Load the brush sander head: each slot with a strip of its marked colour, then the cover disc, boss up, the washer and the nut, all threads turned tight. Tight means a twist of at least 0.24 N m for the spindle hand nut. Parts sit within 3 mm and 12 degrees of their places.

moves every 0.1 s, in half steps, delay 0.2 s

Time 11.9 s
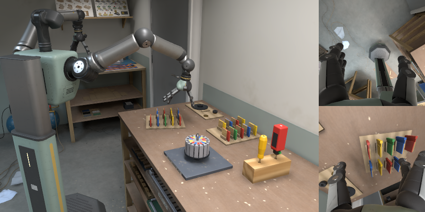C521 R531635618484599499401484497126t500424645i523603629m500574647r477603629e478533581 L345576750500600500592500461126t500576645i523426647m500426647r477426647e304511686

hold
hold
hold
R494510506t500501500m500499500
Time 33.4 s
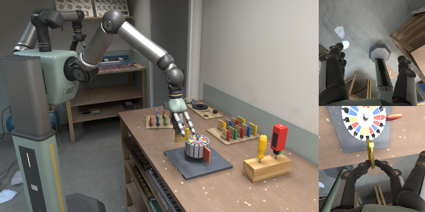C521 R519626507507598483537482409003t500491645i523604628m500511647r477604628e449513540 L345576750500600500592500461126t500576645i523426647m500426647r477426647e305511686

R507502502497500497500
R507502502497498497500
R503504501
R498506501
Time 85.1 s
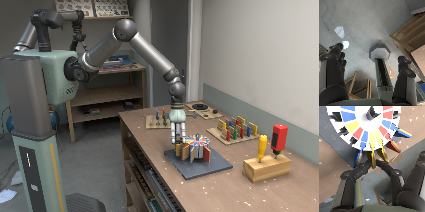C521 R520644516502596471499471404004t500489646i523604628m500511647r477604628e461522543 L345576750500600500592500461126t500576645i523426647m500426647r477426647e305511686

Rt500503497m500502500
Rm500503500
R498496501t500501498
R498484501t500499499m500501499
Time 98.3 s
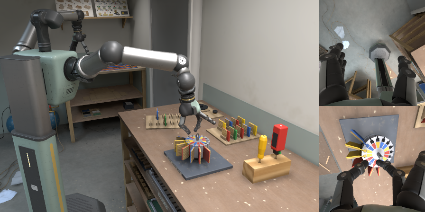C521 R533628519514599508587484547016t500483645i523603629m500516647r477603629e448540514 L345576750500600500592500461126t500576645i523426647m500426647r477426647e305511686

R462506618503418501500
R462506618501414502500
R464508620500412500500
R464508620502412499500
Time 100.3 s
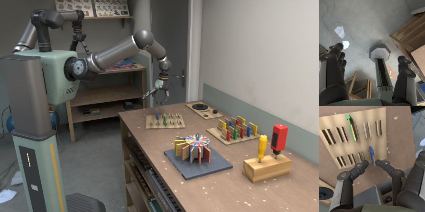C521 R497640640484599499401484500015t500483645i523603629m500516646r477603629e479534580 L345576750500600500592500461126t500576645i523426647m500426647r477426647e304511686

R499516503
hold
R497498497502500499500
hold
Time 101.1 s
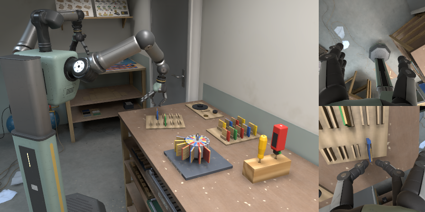C521 R495645644484599500401484497015t500483645i523603629m500516646r477603629e480536583 L345576750500600500592500461126t500576645i523426647m500426647r477426647e304511686

R496534501
R497532499
R497522499
R496510499
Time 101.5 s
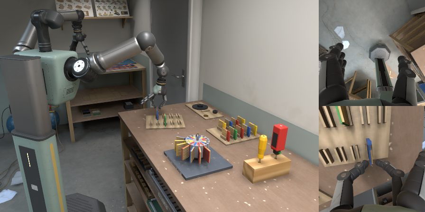C521 R495652645484599499401484497015t500483645i523603629m500516646r477603629e481539585 L345576750500600500592500461126t500576645i523426647m500426647r477426647e304511686

hold
hold
hold
Rt500506500i500501499m500496500r500501499
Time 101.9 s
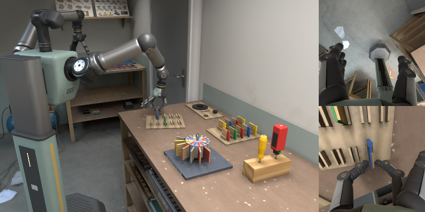C521 R495654645484599500401484497015t500483645i523603629m500516646r477603629e481540585 L345576750500600500592500461126t500576645i523426647m500426647r477426647e304511686

Rt500507500m500491499
Rt500507500m500490498
Rm500492498
Rt500505499m500489496
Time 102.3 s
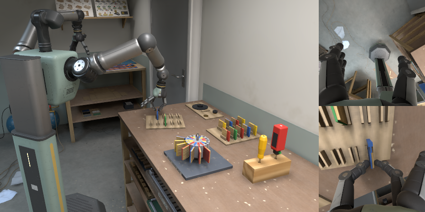C521 R495654645484599500401484497005t500488646i523604628m500510646r477604628e481540585 L345576750500600500592500461126t500576645i523426647m500426647r477426647e304511686

Rt500507498m500488495
Rt500510497m500487494
Rt500512495m500487494
Rt500514494
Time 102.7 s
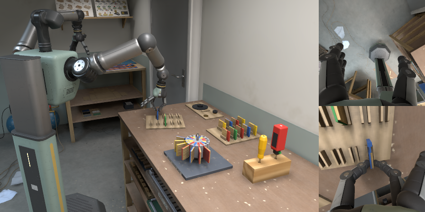C521 R495654645485599500401485497003t500488646i523604628m500509646r477604628e481540585 L345576750500600500592500461126t500576645i523426647m500426647r477426647e304511686

Rt500515493
hold
hold
R497484499
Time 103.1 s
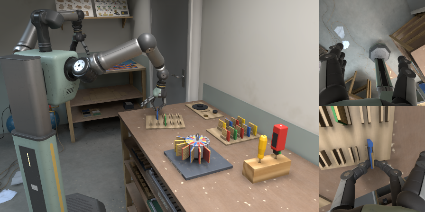C521 R495654645485599500401485497003t500490645i523604628m500511646r477604628e481540585 L345576750500600500592500461126t500576645i523426647m500426647r477426647e304511686

R497468499
R497442497
R498422494
R501410491
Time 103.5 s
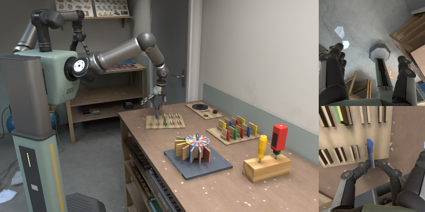C521 R495645645484599500401484497003t500490645i523604628m500511646r477604628e480537583 L345576750500600500592500461126t500576645i523426647m500426647r477426647e304511686

R506408481
R518420454
R532436424
R541458402498502501500
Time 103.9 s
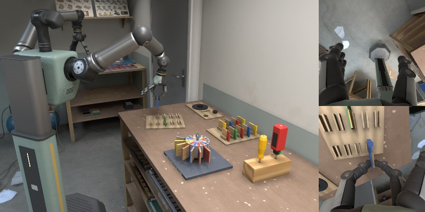C521 R497629640485599500401485497003t500490645i523604628m500511646r477604628e476529576 L345576750500600500592500461126t500576645i523426647m500426647r477426647e304511686

R547472389
R549486387500502500500
R548494385500502500500e482490453
R548498385e478478472
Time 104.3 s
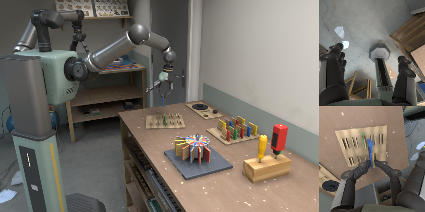C521 R508623618484599500401484497003t500490645i523604628m500511646r477604628e473528560 L345576750500600500592500461126t500576645i523426647m500426647r477426647e305511686

R550496384497502499500e480482479
R548498385e487492481
R549498387497502499500
R550498384
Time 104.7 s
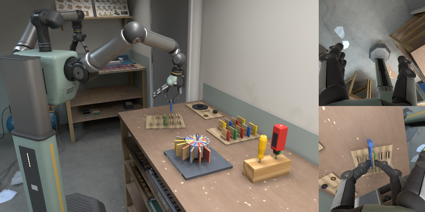C521 R520623590484599500401484499003t500490645i523604628m500511646r477604628e468525553 L345576750500600500592500461126t500576645i523426647m500426647r477426647e304511686

R549498387500502500500
R547498387500502500500
R548498385
R547498389499502498500
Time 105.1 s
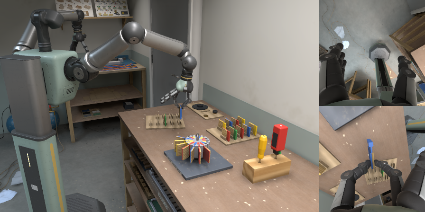C521 R530623568483599500401483500003t500490645i523604628m500511646r477604628e469526552 L345576750500600500592500461126t500576645i523426647m500426647r477426647e304511686

R547500394
R540504406
R530506427
R518510454
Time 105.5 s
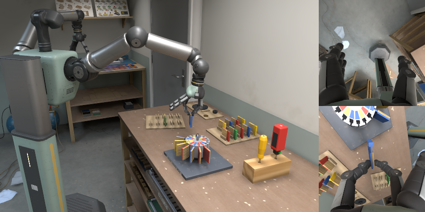C521 R540624545484599500401484501003t500490645i523604628m500511646r477604628e474532555 L345576750500600500592500461126t500576645i523426647m500426647r477426647e304511686

R507510477
R499506492
hold
hold
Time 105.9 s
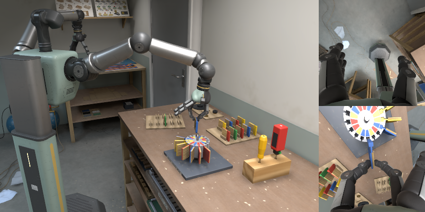C521 R543626539484599500401484501003t500490645i523604628m500511646r477604628e476536556 L345576750500600500592500461126t500576645i523426647m500426647r477426647e304511686

hold
R497500497499500498500
R494504496
R494506496499500498500
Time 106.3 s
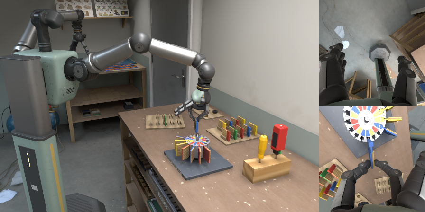C521 R544626539484599499401484501003t500490645i523604628m500511646r477604628e476536555 L345576750500600500592500461126t500576645i523426647m500426647r477426647e304511686

R494506496499500498500
R495506497
R496506499
R497506499
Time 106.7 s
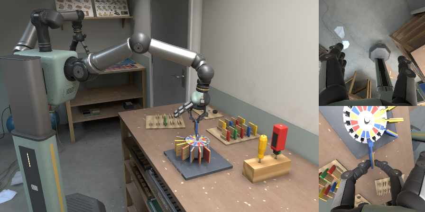C521 R543628538485599499401485501003t500490645i523604628m500511646r477604628e476536553 L345576750500600500592500461126t500576645i523426647m500426647r477426647e304511686

R497508499
R497508499
R496508499
hold
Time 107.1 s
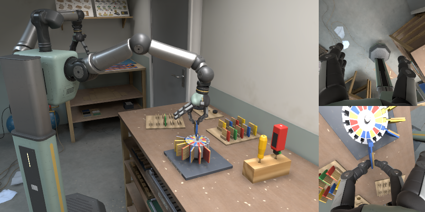C521 R543631538485599499401485501003t500490645i523604628m500511646r477604628e476538553 L345576750500600500592500461126t500576645i523426647m500426647r477426647e304511686

hold
R497498499
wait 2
R497506499
R496514499
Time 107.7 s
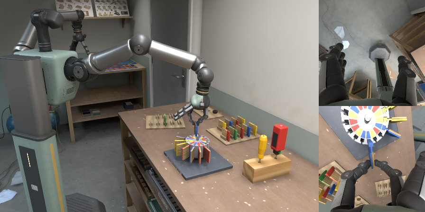C521 R543631538485599499401485501003t500490645i523604628m500511646r477604628e476538553 L345576750500600500592500461126t500576645i523426647m500426647r477426647e304511686

R496528499
R497538499
R497542499
R497536499
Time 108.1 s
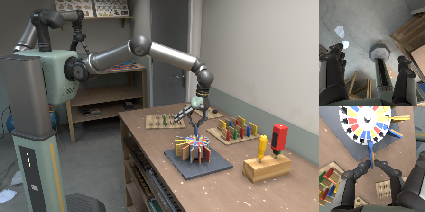C521 R543636538485599499401485501003t500490645i523604628m500511646r477604628e477541552 L345576750500600500592500461126t500576645i523426647m500426647r477426647e304511686

R497526499
R496516499
R496506499
hold
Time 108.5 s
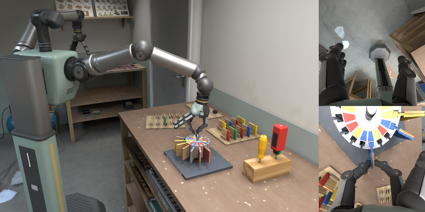C521 R543644538485599499401485501003t500490645i523604628m500511646r477604628e478545550 L345576750500600500592500461126t500576645i523426647m500426647r477426647e304511686

hold
hold
Rt500500499m500496499
Rt500499500m500499500
R497494499m500501500
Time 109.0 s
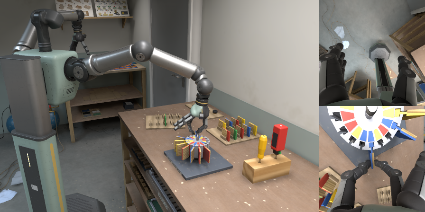C521 R543644538485599499401485501004t500489645i523604628m500511647r477604628e478545550 L345576750500600500592500461126t500576645i523426647m500426647r477426647e304511686

R497492499
R497482499t500500499m500501500
R496470499t500499500m500501500
R496450506t500495500m500505500
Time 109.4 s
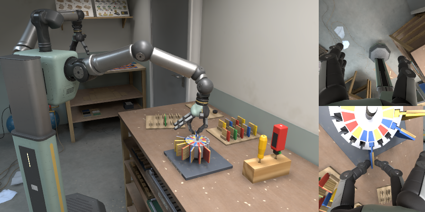C521 R543642538485599499401485501007t500488645i523604628m500513647r477604628e478544551 L345576750500600500592500461126t500576645i523426647m500426647r477426647e304511686

R497434518501500497500t500494500i500499501r500499501
R504426543501498497500m500503500
R509434571501496497500m500500499
R515450594499496498500t500499500m500499500
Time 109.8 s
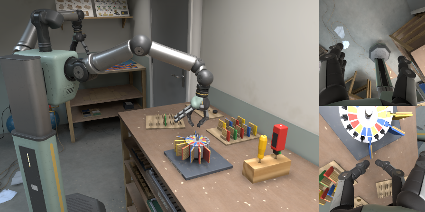C521 R544628545487599499401487500016t500483645i523603629m500517647r477603629e476536554 L345576750500600500592500461126t500576645i523426647m500426647r477426647e304511686

R517466608501496497500m500499500
R517478614501496497500
R517484613501494497500
R517488614501494497500
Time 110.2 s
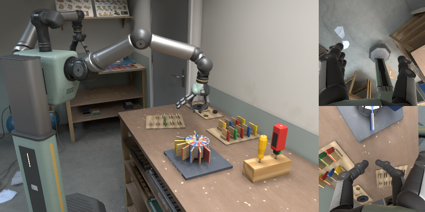C521 R548622565489599499401489497016t500483645i523603629m500516647r477603629e476532565 L345576750500600500592500461126t500576645i523426647m500426647r477426647e304511686

R518488616503494497500
R517490614503496497500
R517488614503496497500
R517490614503496497500
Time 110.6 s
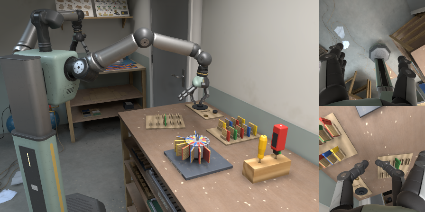C521 R553620590490600499401490493016t500483645i523603629m500516647r477603629e479533580 L345576750500600500592500461126t500576645i523426647m500426647r477426647e304511686

R517490614503496497500
R515490601501496497500
R511492583
R506494555
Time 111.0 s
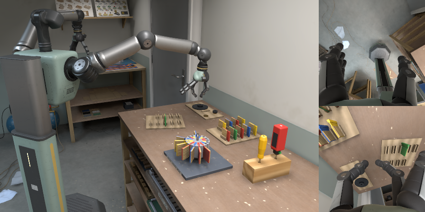C521 R558618616492600500401492490016t500483645i523603629m500516647r477603629e479539597 L345576750500600500592500461126t500576645i523426647m500426647r477426647e304511686

R503494533e503528528
R500494513e503518514
R496496501502498499500e502510506
Re501506504
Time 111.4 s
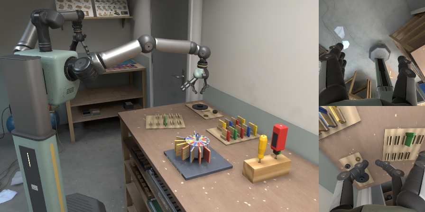C521 R559618623492600500401492490016t500483645i523603629m500516647r477603629e479544604 L345576750500600500592500461126t500576645i523426647m500426647r477426647e304511686

hold
hold
B497497501
B492491504
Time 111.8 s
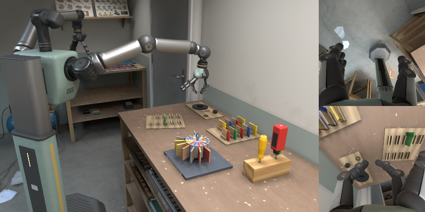C521 R559618623492600501401492489016t500483645i523603629m500516647r477603629e480544603 L345576750500600500592500461126t500576645i523426647m500426647r477426647e304511686

B487484507
B481478510
B476471512
B471466514
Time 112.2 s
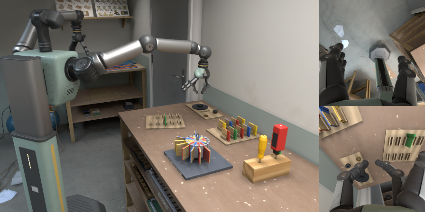C521 R561618620492600500401493488016t500483645i523603629m500516647r477603629e483543599 L345576744500600500593500463126t500576645i523426647m500426647r477426647e305511678

B468462516
B463457519
B461453520
B458450521
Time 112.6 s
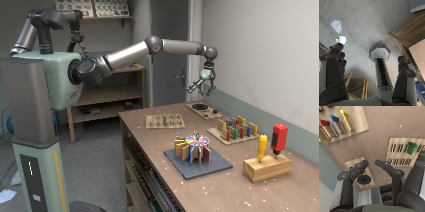C521 R570618610492600500402492482016t500483645i523603629m500516647r477603629e492544587 L348576721500600500595500468126t500576645i523426647m500426647r477426647e311511657

B457447522
B455446523
B455445523
B456447523
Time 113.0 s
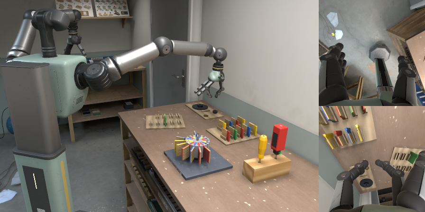C521 R581618601492600500403492476016t500483645i523603629m500516647r477603629e505544571 L352576698500600500596500474126t500576645i523426647m500426647r477426647e320511629

B456447523
B457448522
B460451521
B462455520
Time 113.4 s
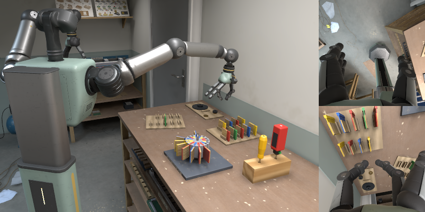C521 R593618591492600499405492470016t500483645i523603629m500516647r477603629e520544556 L358576672500600500598500480126t500576645i523426647m500426647r477426647e331511602

B465458519
R478486492501500497500 B468462517
B473469513
R475486487 B477475511
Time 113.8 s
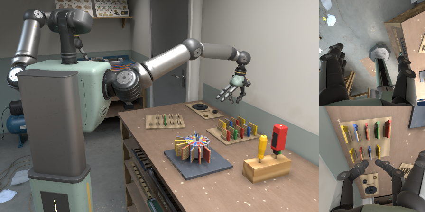C521 R606619585492600498407492464016t500483645i523603629m500516647r477603629e531539543 L367576654499600500599501486126t500576645i523426647m500426647r477426647e337510578

R484500495 L494510496 B483481508
L503512501 B490487505
L501510502 B496494502
hold
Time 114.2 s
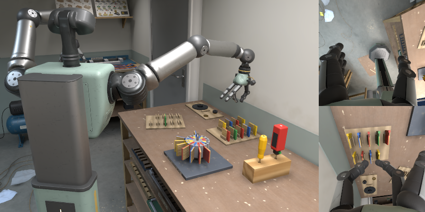C521 R609618580492600498408492462016t500483645i523603629m500516647r477603629e537538536 L369575642500600500599500488126t500576645i523426647m500426647r477426647e342510567

hold
R485494492502502499500
hold
L501504489
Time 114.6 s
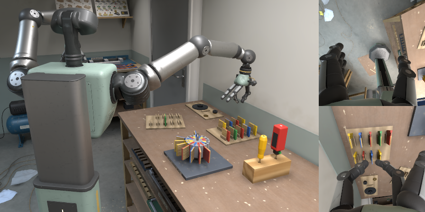C521 R608617581493600498408493462016t500483645i523603629m500516647r477603629e538537536 L367576642500600500599500488126t500576645i523426647m500426647r477426647e341510567

hold
hold
hold
hold
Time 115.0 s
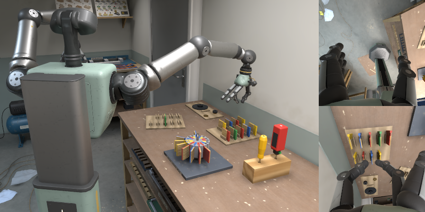C521 R609618580492600498408492462016t500483645i523603629m500516647r477603629e538538536 L368576642500600500599500488126t500576645i523426647m500426647r477426647e341510567

hold
R491504492 L496508493
R492518494e504558524 L497520492e544528519
R492534494e504576526 L496536493e546546518
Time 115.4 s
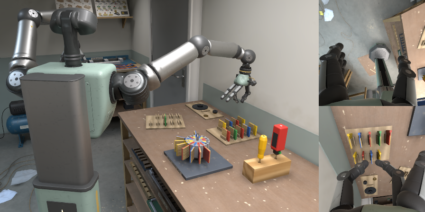C521 R609618580492600498408492462016t500483645i523603629m500516647r477603629e538538535 L368576642500600500599500488126t500576645i523426647m500426647r477426647e341510567

R492546494e504588526 L496550495e542556520
R492552496e506588525 L496560495e533558523
R492548496e506586525 L494554494e534556520
R492542494e504584524 L494546494e540552518
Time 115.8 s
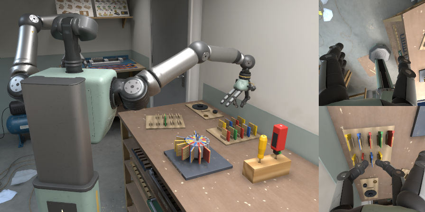C521 R609629580492600498408492462016t500483645i523603629m500516647r477603629e538546535 L368587642500600500599500488126t500576645i523426647m500426647r477426647e340518567

R491538492e504582524 L496542493e544552519
R492538494e504582524 L497542492e544552519
R492540496e504584526 L498544494e542552520
R492540494e504582526 L496544495e542552520
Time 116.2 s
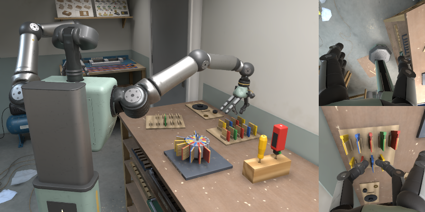C521 R609636580492600498408492462016t500483645i523603629m500516647r477603629e538555535 L368594642500600500599500488126t500576645i523426647m500426647r477426647e340527567

R492530494e502578525 L494534496e550548517
R492514494e502566525 L494520496e551536514
L496506493e547520516
hold
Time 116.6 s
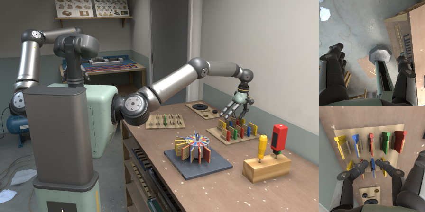C521 R609642580492600498408492462016t500483645i523603629m500516647r477603629e538563536 L368600642500600500599500488126t500576645i523426647m500426647r477426647e342534567

hold
hold
R493512492
R493524485501500502500
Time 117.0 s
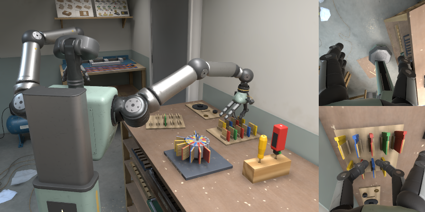C521 R609642580492600498408492462016t500483645i523603629m500516647r477603629e538563536 L368600642500600500599500488126t500576645i523426647m500426647r477426647e342534567

R491540480499502503500
R490550478499502503500
R492544484 L496504495
R493530492
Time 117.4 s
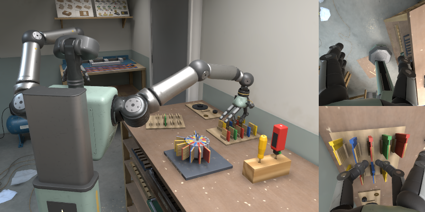C521 R608651577490599497408490463016t500483645i523603629m500516647r477603629e540565534 L368600642500600500599500488126t500576645i523426647m500426647r477426647e342534567

R492514496500500500500
hold
hold
hold
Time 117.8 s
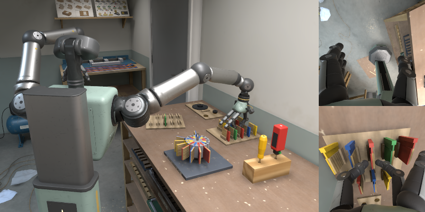C521 R608654577490599497408490463016t500483645i523603629m500516647r477603629e541567534 L368600642500600500599500488126t500576645i523426647m500426647r477426647e342534567

hold
hold
R494500494
hold
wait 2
